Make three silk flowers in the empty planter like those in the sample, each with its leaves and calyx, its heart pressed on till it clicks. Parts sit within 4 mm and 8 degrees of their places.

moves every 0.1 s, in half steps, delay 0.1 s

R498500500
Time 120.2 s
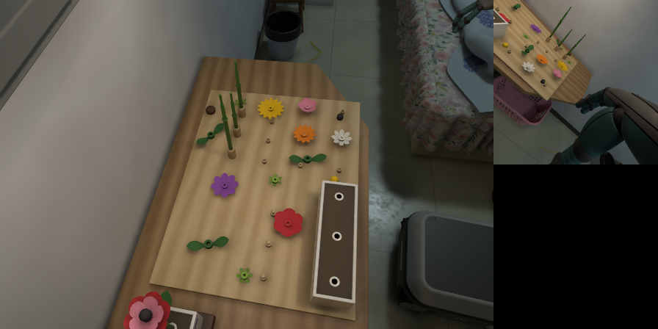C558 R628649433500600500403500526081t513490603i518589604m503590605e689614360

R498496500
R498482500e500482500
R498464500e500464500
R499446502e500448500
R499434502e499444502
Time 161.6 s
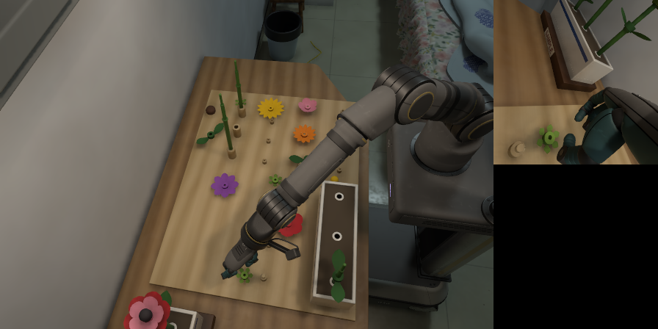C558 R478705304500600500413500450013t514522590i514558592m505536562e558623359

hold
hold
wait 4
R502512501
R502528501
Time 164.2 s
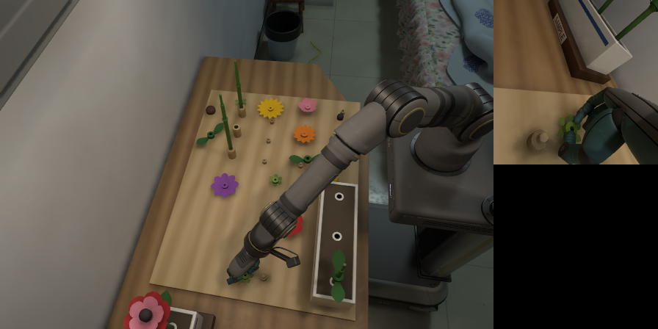C558 R478717304500600500413500450006t515525590i515551591m505537561e555628356

R500472502i500495498m500500497
R500458502t500504498
R499454502t500505498i501495498m500500497
R499454502
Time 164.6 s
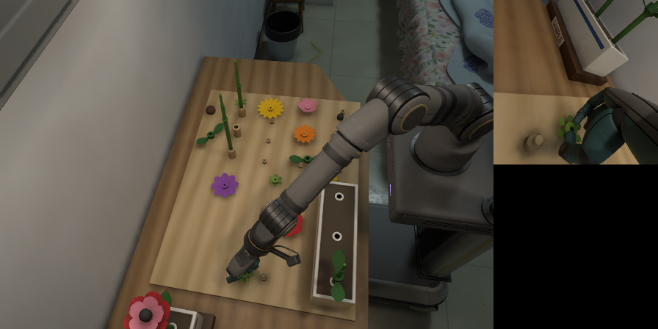C558 R478711304500600500413500450006t515525591i515551592m506537557e556625357

R500464502m500500497
R500478502
hold
Rm500501498
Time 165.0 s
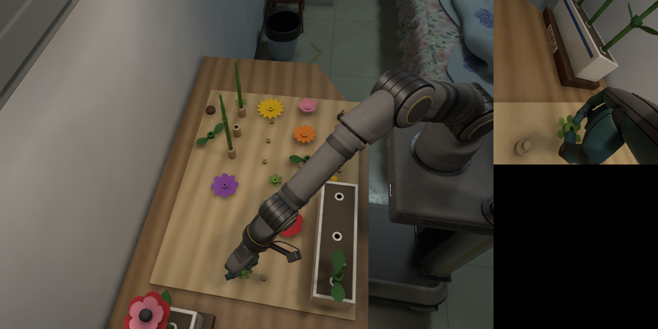C558 R478707304500600500413500450006t515525591i515551592m506537554e557623358

hold
hold
R504486499500498500500
R511468493500496500500
R526440481500492500500
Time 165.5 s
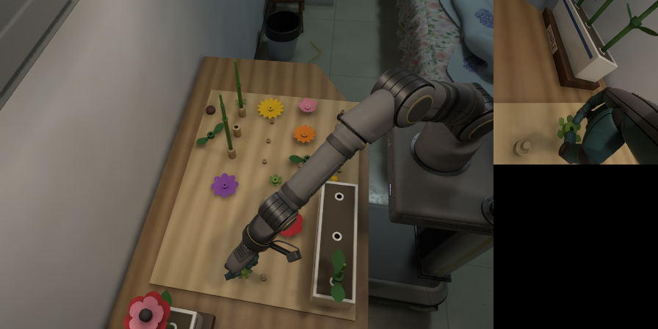C558 R479705304500600500414500450007t515525591i515550592m506538553e558622359

R544418470500488500500
R563402464500484498500
R577392462500480498500
R586390466497478497500
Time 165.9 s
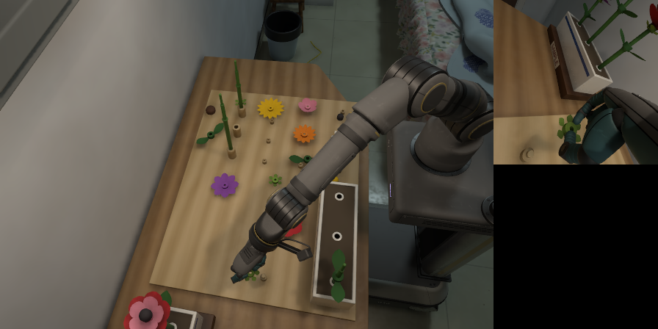C558 R486693299500600500417500444007t515525591i515550592m506538553e564614360

R590390471497476497500
R593392477497476497500
R597394484499474496500
R601396491499476496500
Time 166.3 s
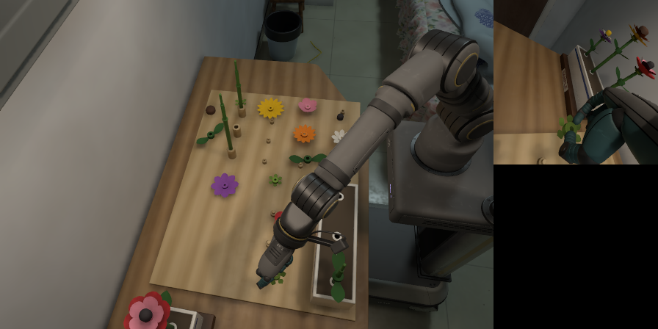C558 R503673293501600499427500432007t515525591i515550592m506538553e574605365

R603398499499476496500
R603406507499478496500
R598420515500482498500
R581450517500486498500
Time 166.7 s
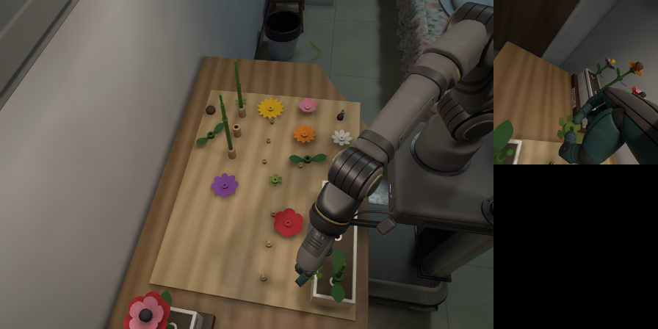C558 R518659292503600498435500424007t515525591i515550592m506538553e588597370

R558480517
R530510513
R512526507500498498500
R503524503
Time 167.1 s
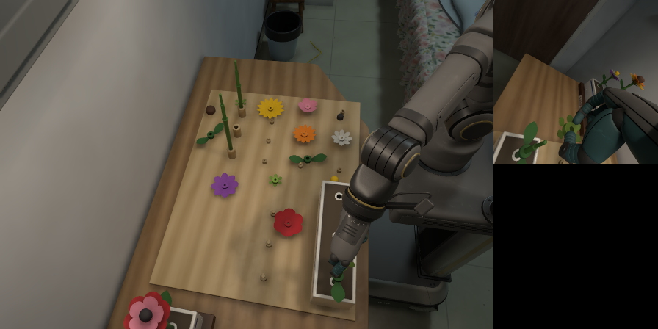C558 R528656294503600498439501421007t515525591i515550592m506538553e595595371

hold
R499504502
hold
hold
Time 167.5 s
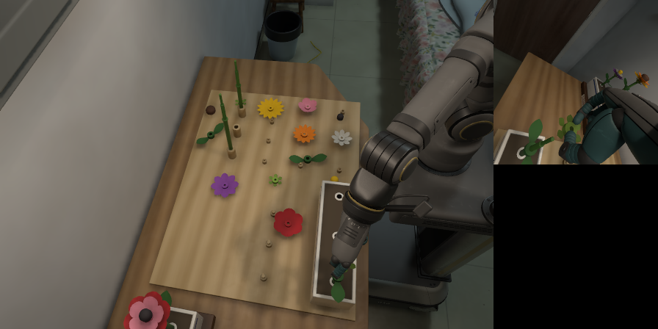C558 R528658294503600498439501421007t515525591i515550592m506538553e595595371

hold
R503508503
R506516507
R508528506502500500500
R506532507
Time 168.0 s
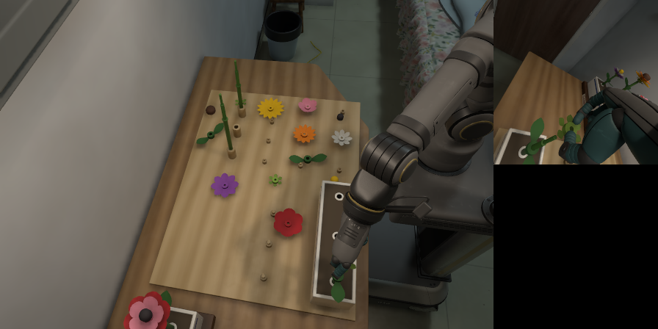C558 R528660295503600498439501421007t515525591i515550592m506538553e595595371

R503532503
R501526504
R500520502
R500516502
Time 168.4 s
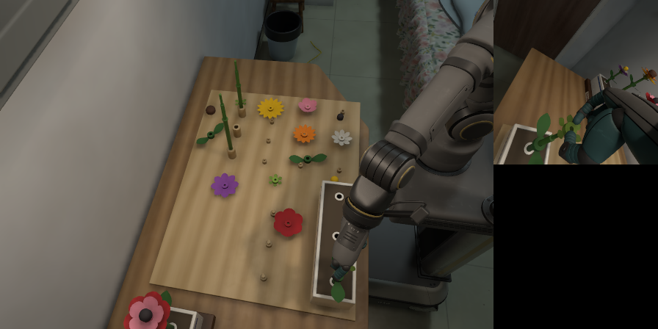C558 R529666295504600499439502421007t515525591i515550592m506538553e594596371

R500510502
hold
R499502502
R499500502
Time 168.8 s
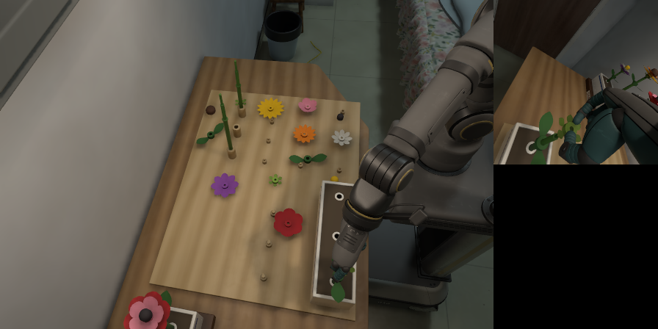C558 R529667295504600499439502421007t515525591i515550592m506538553e594596371

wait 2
R500506502
R500516502
R499528502
R499534502
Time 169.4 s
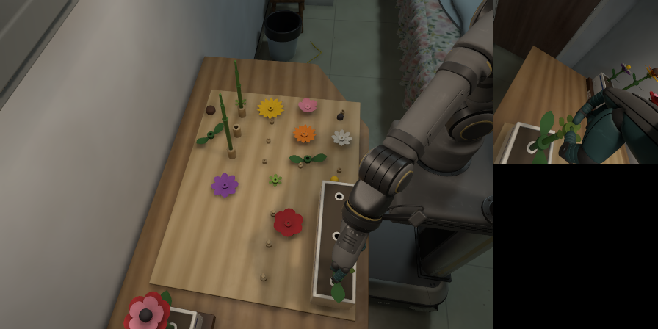C558 R529669295504600499439502421007t515525591i515550592m506538553e593596371

R499532502
R500526502t501504498i501496498
Rt500501499i500499499
R499506502t500499500i500501500
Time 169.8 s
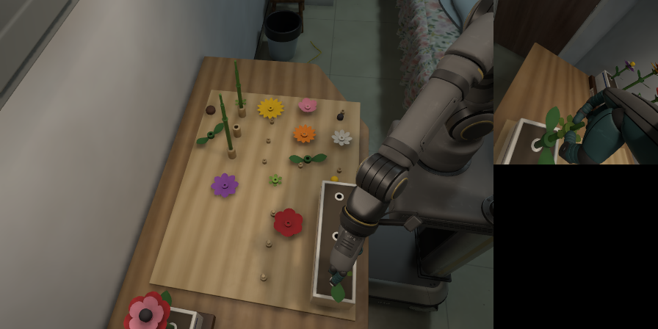C558 R529674295504600499439502421007t515525591i515551592m506538553e591597371

Rt500498500
Rt500497500i500502500
Rt499495500i499507500m500499504
Rt499498500i499506500m500500505
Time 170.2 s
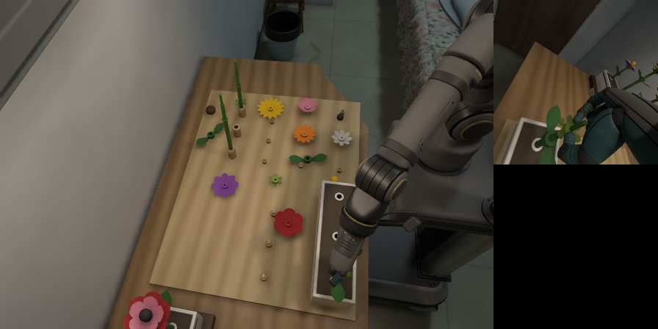C558 R529674295504600499439502421012t514521590i515555592m506537554e591597371

Rm500500505
Rm500500505
Rm500500504
Rm500500504
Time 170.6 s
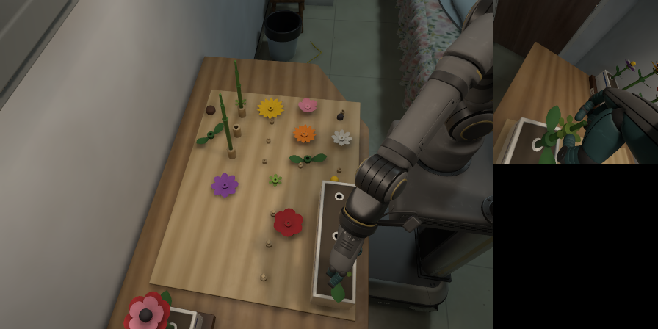C558 R529674295504600499439502421014t514521590i514557592m506537560e591597371

hold
hold
R500486502
R500468502
R500444502
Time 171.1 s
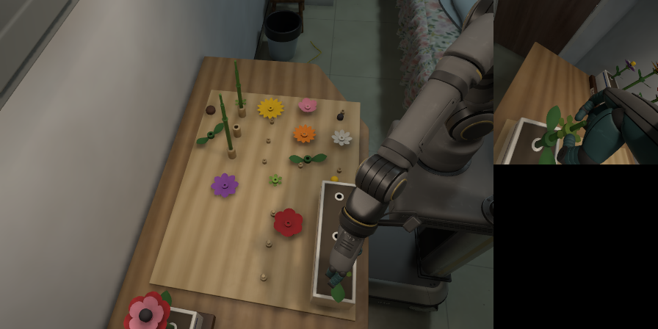C558 R529672295504600499439502421014t514521590i514557592m506537562e591596371

R497428505
R489434513500504498500
R476452527500506500500
R453482551500514500500
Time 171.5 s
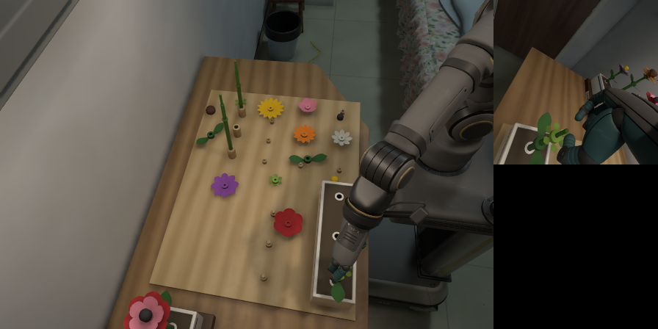C558 R528662296504600499438502422014t514521590i514557592m506537562e595595372

R430506575500518500500
R414524592500526500500
R407534599500530502500
R408540601500534502500
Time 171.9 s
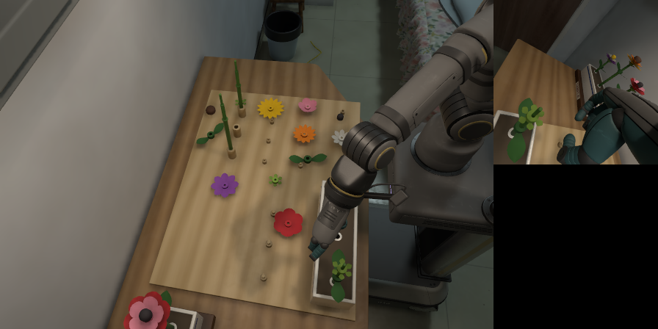C558 R516664310504600499428502430014t514521590i514557592m506537562e593596373

R408542601500534502500
R408546601500536502500
R407546599502538501500
R407548599503540503500
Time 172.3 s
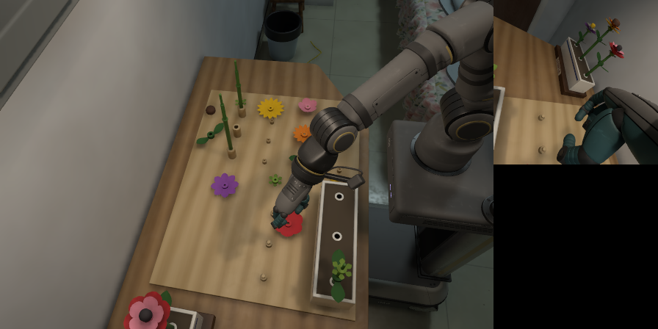C558 R501672327503600498416501446014t514521590i514557592m506537562e586598376

R409550599503540503500
R409552599500540502500
R411552596500538502500
R411554596500538502500
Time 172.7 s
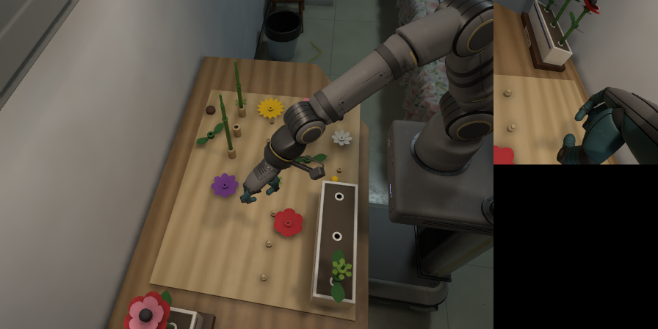C558 R486680343502600499406501467014t514521590i514557592m506537562e577602377

R410556594503536503500
R412560594502532501500
R416564591502530501500
R427566580502524501500
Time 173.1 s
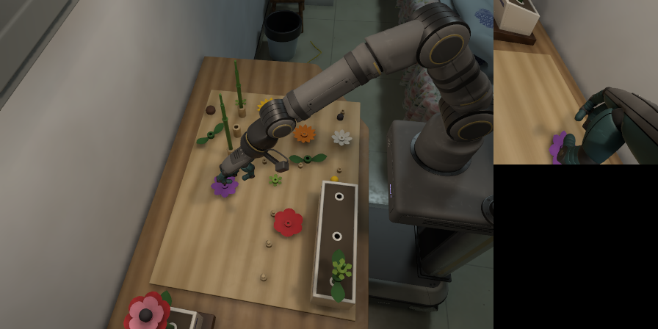C558 R471690359501600499401501486014t514521590i514558592m506537562e566609378

R442564564502520501500
R465556540
R483544521500506502500
R496528507
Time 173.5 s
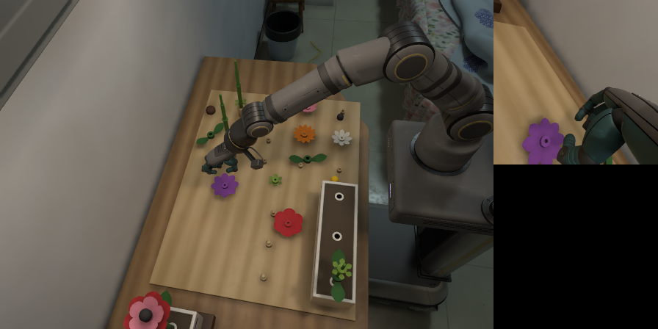C558 R464700367501600500400501495014t514521590i514558592m506537562e559617378

hold
hold
hold
R500498500
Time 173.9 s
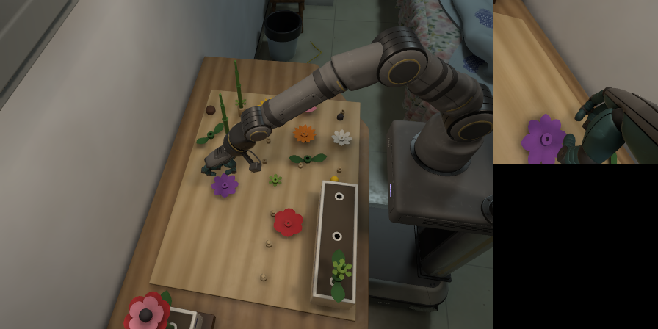C558 R464702368500600500400500495014t514521590i514558592m506537562e558618378

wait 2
R500508502
R500520502
R502542501
R502560500
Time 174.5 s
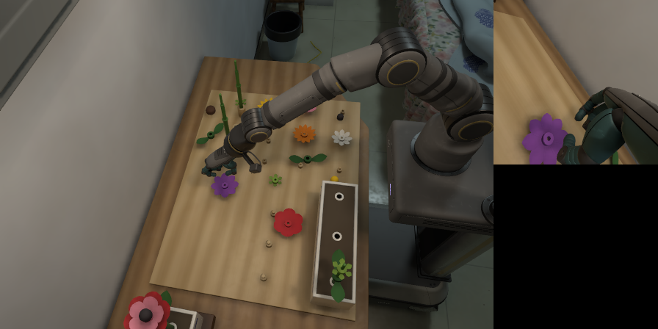C558 R464705368500600500400500495014t514521590i514558592m506537562e557619378

R504564499
R502556500
R502542501
R500530502
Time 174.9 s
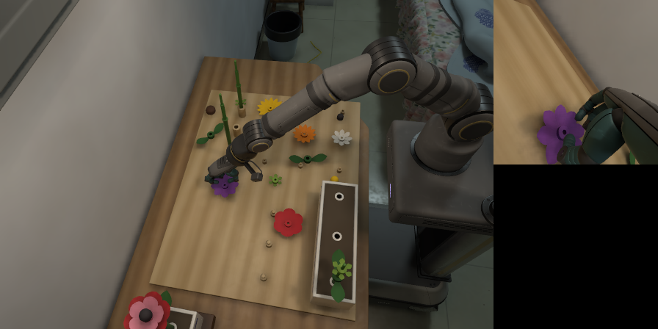C558 R464715367500600500400500495014t514521590i514558592m506537562e554623377

R500518502
hold
hold
hold
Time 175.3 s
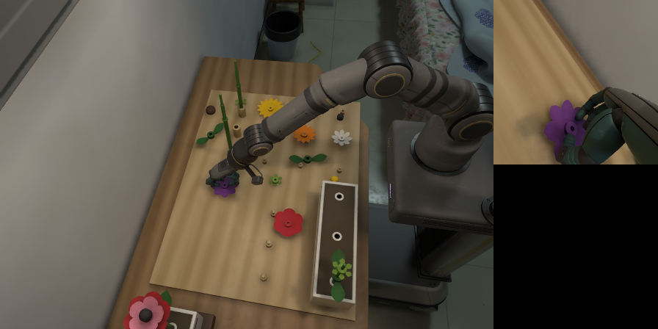C558 R464717367500600500400500495014t514521590i514557592m506537562e553624377

Rt500503500i500497500
Rt501505500i501495500
Ri501495500
Ri501495500
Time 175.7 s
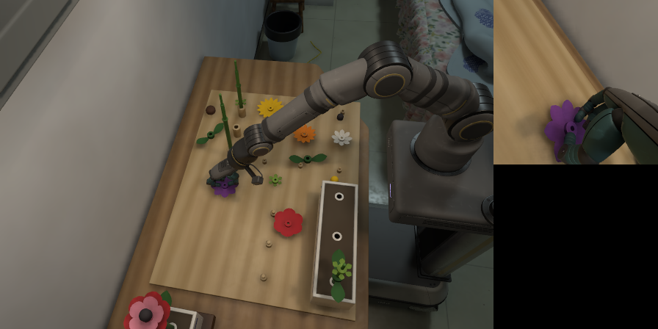C558 R464717367500600500400500495007t515525591i515553592m506537562e553624377

Rt500502500i500495500
Rt500498499i500499499
Rt500501499i500497498m500500498
Rt500502498m500500497
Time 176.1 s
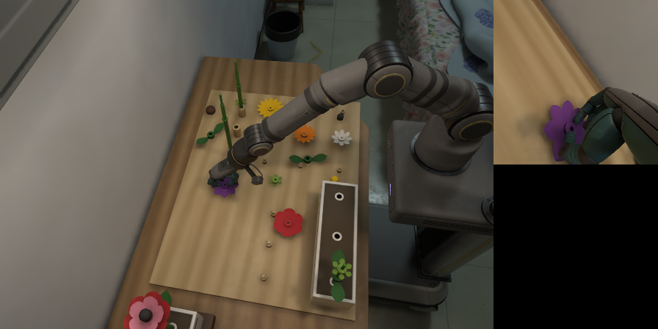C558 R464717367500600500400500495007t514524590i515551591m506537561e553624377

R500498502t501504498i501495498
R500490502m500500497
R500478502t500504499
R500464500m500500497
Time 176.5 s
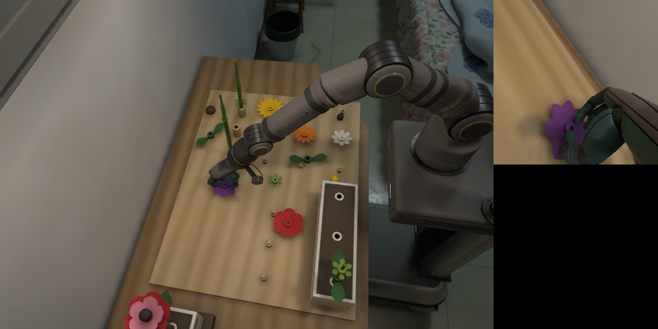C558 R464715368500600500400500495007t515525590i515551592m506537558e554623377

R500456500
R500454502m500500497
R500458502
R500472502
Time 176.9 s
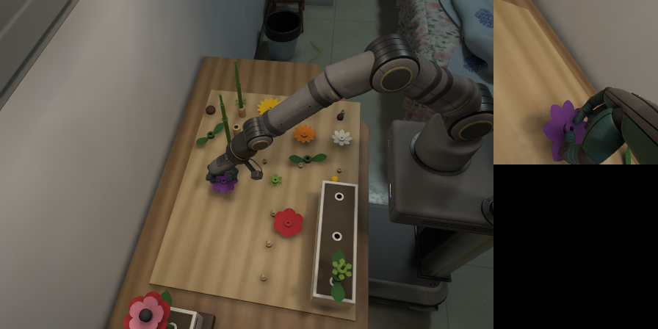C558 R464708368500600500400500495007t515525591i515551592m506537555e556620378

Rm500500498
hold
hold
R500498502
hold
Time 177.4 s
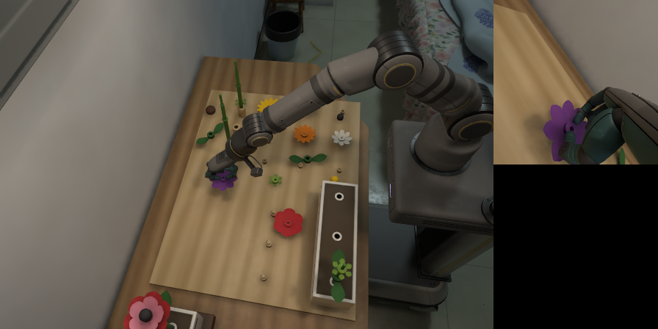C558 R464707368500600500400500495007t515525591i515551592m506537553e557619378

R502492500
R507480494500498500500
R519460479500496500500
R537438460500490500500
R555422439500486498500
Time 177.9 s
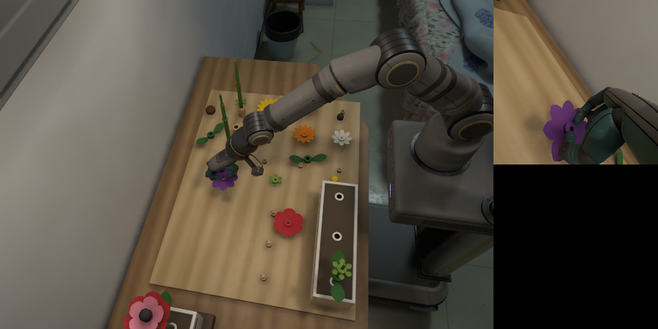C558 R466703366500600500400500494007t515525591i515551592m506537553e560615377

R566414426500482498500e565440494
R574414418500480498500e569442495
R578414415500478498500
R579414412501476498500
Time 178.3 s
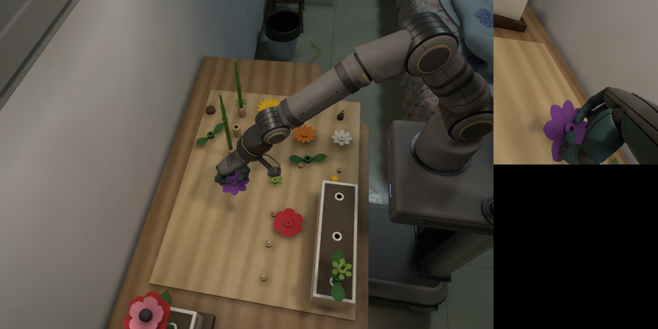C558 R476690353500600500401500484007t515525591i515551592m506537553e571606375

R581416410501474498500
R581418410501472498500
R581420410500472498500
R581420410500472498500
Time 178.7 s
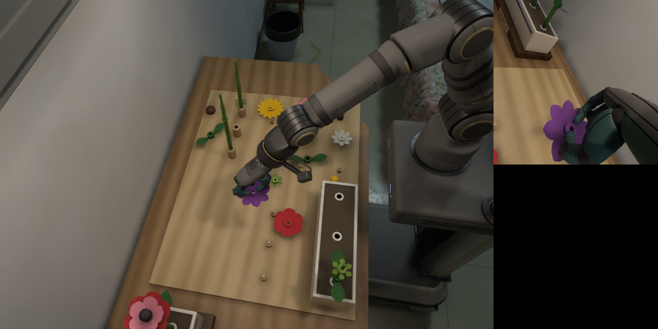C558 R491674336501600501406501467007t515525591i515551592m506537553e583599374

R583422409500474498500
R583424409501474498500
R582424407501474498500
R582426407501476498500
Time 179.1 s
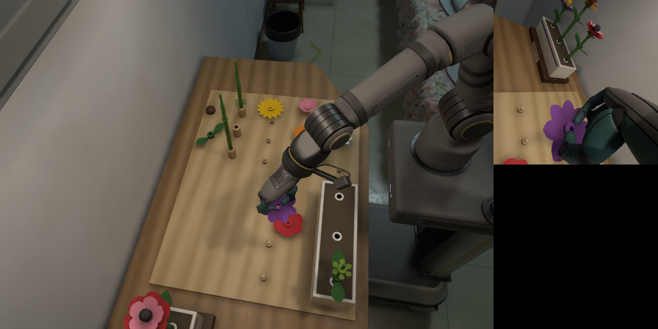C558 R504661320501600502412502453007t515525591i515551592m506537553e592596372

R582426407500476498500
R584432407500478498500
R581438410500480498500
R571454421500484498500
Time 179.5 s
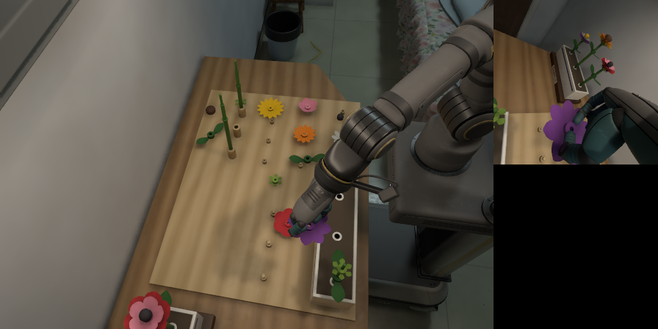C558 R516651306502600503418503443007t515525591i515551592m506537553e597595371

R555478439500490498500
R534504463500494498500
R517524484
R505528497
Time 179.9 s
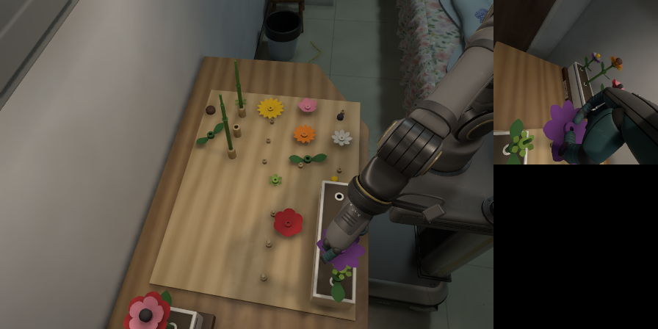C558 R525648295502600503421504438007t515525591i515551592m506537553e597595369

hold
hold
hold
hold
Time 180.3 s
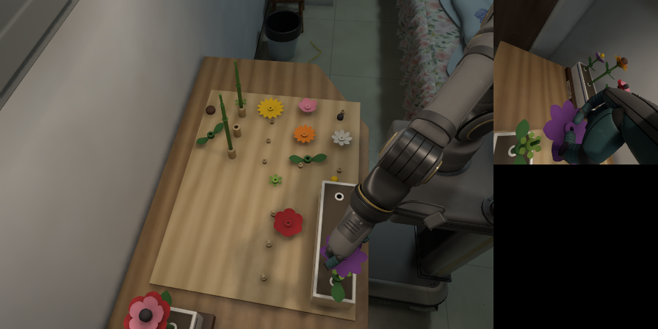C558 R526651295502600503422504438007t515525591i515551592m506537553e597595369

hold
R499500502
R497500503
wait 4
R503510503
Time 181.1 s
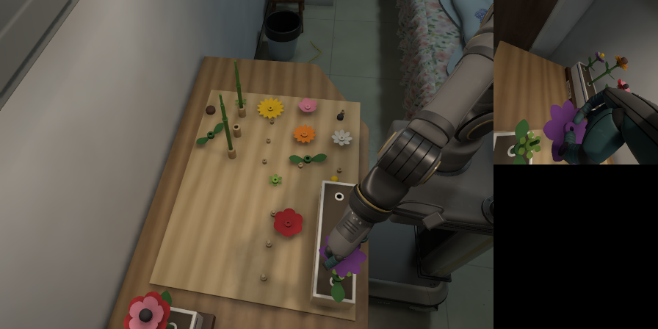C558 R525651295502600503422504438007t515525591i515551592m506537553e596595369

R507522502
R516540504
R522550505
R520556505
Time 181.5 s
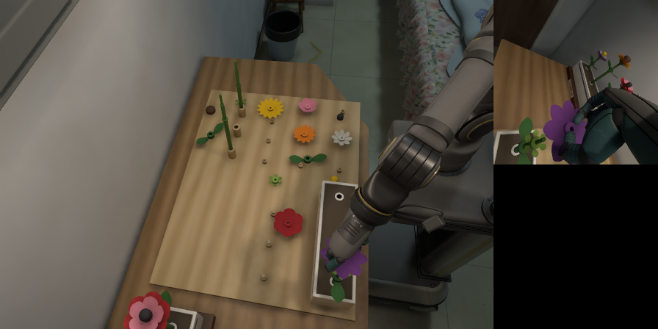C558 R528658295502600503422504438007t515525591i515551592m506537553e597595370

R513554503t500505497m500501499
R503544503
R500534502
R499524502
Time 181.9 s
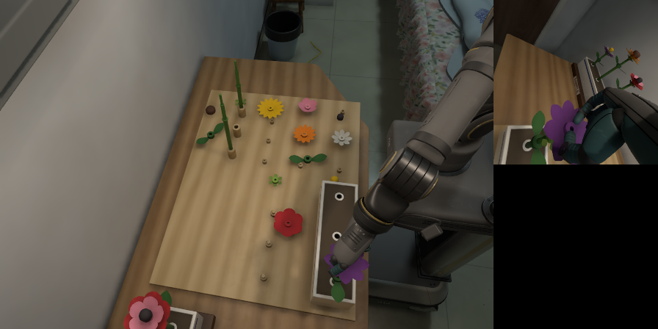C558 R529664295502600503422504438007t515525590i515551592m506538552e597595369

R499518502
hold
R499506502
hold
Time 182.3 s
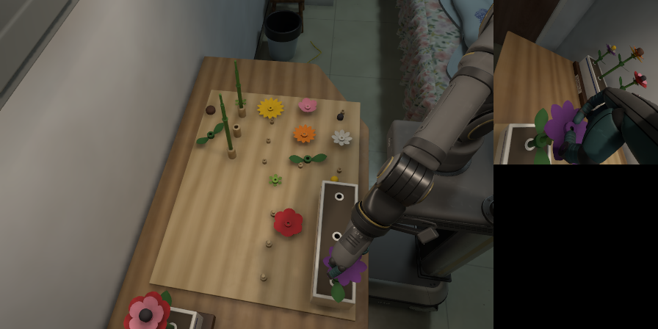C558 R529667295502600503422504438007t515525590i515551592m506538552e596595369

hold
hold
R499508502
R500520502
R500526502
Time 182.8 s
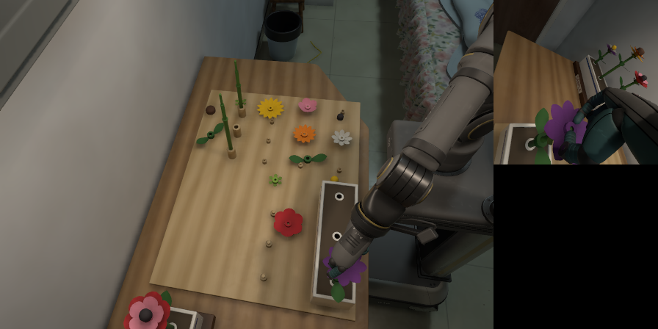C558 R529668295502600503422504438007t515525590i515551592m506538552e596596369

R500524502t500503499i501496499
R499516502t500501500i500499500
Rt500499500i500501500
Rt500498500
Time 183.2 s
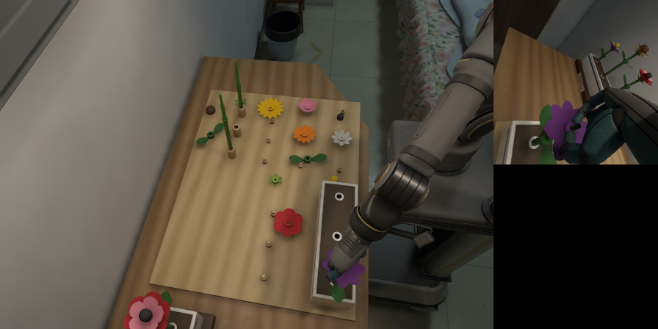C558 R529672295502600503422504438007t515525591i515551592m506538552e594596368

Rt500497500i500503500
Rt499496500i499506500m500499504
Rt499498500m500498506
Rm500499507
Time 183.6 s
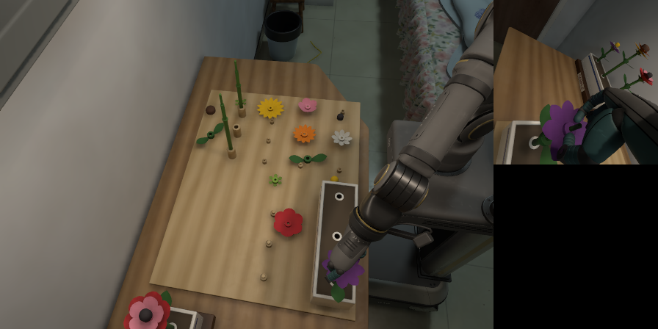C558 R529672295502600503422504438013t514521590i514557592m506537557e594596368

Rm500500506
hold
Rm500500503
hold
hold
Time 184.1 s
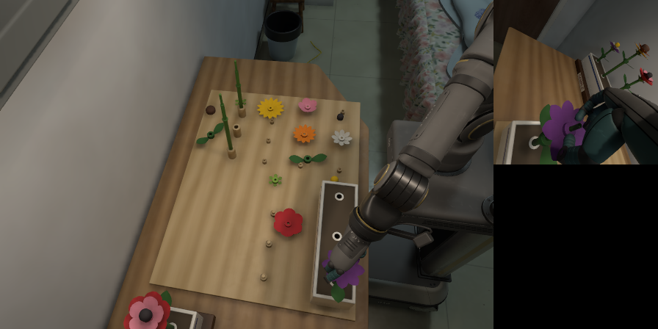C558 R529672295502600503422504438013t514521590i514558592m506537562e594596368

R499484502
R499466502
R499434502
R500412502
